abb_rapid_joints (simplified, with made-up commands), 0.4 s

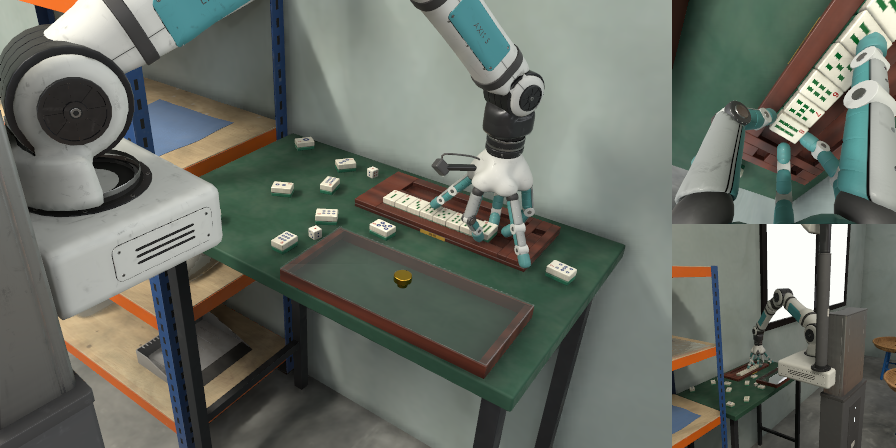R joints 18 56 80 2 43 -6, 661 -190 33, 3 2 -100, 97 -23 2, 39, tips 0 -28 147, 106 -35 135, 17 24 147, -15 20 146, -106 -34 135. Torso joints 697. Base. Camera -209 -632 612, 63 58 -52, 68 -73 1
MoveAbsJ [18.1,56.0,79.9,2.0,42.8,-6.2], v10, fine, tool0;
g_MoveTo 38.8;
Set_thumb [0.0,-27.9,146.6];
Set_index [106.3,-34.8,135.0];
Set_middle [16.7,23.5,146.7];
Set_ring [-15.2,20.5,146.0];
Set_little [-105.8,-34.3,135.5];
Set_torso [696.7];
Set_base [0.0,0.0,0.0];

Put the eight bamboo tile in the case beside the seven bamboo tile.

MoveAbsJ [17.6,57.1,77.8,0.7,45.5,-4.7], v30, fine, tool0;
g_MoveTo 42.7;
Set_thumb [0.0,-30.1,146.6];
Set_index [102.2,-33.4,137.7];
Set_middle [17.8,24.7,146.8];
Set_ring [-16.3,22.6,146.0];
Set_little [-107.9,-34.9,134.6];
